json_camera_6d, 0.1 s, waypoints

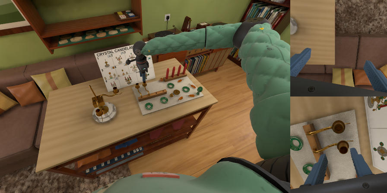R -18 -138 839, 5 67 74, -33 -68 65, 48. L -714 -113 318, 3 63 77, -99 15 -8, 110. Base. Head -9 50. Camera 707, -3 -63 -78
{"right": {"position": [-0.018, -0.138, 0.839], "rotation": [-0.943, 0.277, -0.186, -0.329, -0.685, 0.650], "gripper": 0.048}, "left": {"position": [-0.714, -0.113, 0.318], "rotation": [0.164, 0.761, -0.628, -0.986, 0.148, -0.078], "gripper": 0.110}, "base": [0.000, 0.000, 0.000], "head": [-0.163, 0.875]}

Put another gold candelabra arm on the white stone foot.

{"right": {"position": [-0.008, -0.133, 0.864], "rotation": [-0.944, 0.276, -0.181, -0.326, -0.686, 0.650], "gripper": 0.048}, "left": {"position": [-0.717, -0.112, 0.316], "rotation": [0.169, 0.757, -0.631, -0.985, 0.149, -0.084], "gripper": 0.110}, "base": [0.000, 0.000, 0.000], "head": [-0.156, 0.874]}
